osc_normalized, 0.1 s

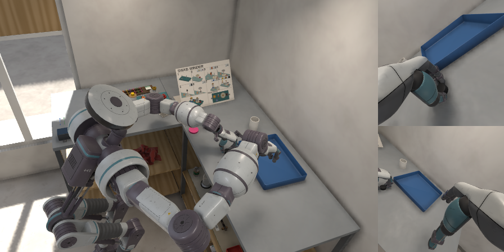R 661 -496 314, 0 0 -100, 100 0 0, 119, tips 21 -14 152, 30 130 154, 6 130 155. L 792 -140 24, 0 0 -100, -94 33 0, 26, tips 22 -35 153, 34 -82 155, 9 -81 154. Base. Camera -203 -1094 1387, 44 61 -66, 83 -56 4

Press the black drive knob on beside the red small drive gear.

[0.000, 0.000, 0.000, 0.000, 0.000, 0.000, -1.00, 0.000, 0.000, 0.000, 0.000, 0.000, 0.000, 0.000, 0.000, 0.000, 0.000, 0.000, 0.006, 0.000, 0.000, 0.000, 0.83, 0.000, 0.000, 0.000, -0.003, 0.007, -0.001, 0.000, 0.000, 0.000, 0.000, 0.000, 0.000]
